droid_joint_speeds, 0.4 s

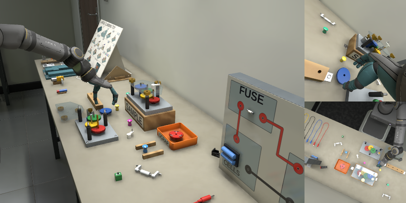R joints -27 33 -3 86 -39 42 73, 580 167 859, -1 0 -100, 92 -39 0, 57, tips 13 5 105, 18 74 106, 3 74 105. Torso joints 443. Base. Camera 315 -887 1321, 38 84 -40, 91 -41 -1

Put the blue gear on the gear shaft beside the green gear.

[-0.01, 0.03, -0.01, -0.01, 0.00, 0.00, 0.04, 0.29, 0.000, 0.000, 0.000, 0.000, 0.000, 0.000, 0.000, 0.000, 0.000, 0.000, 0.000, 0.000, 0.000]
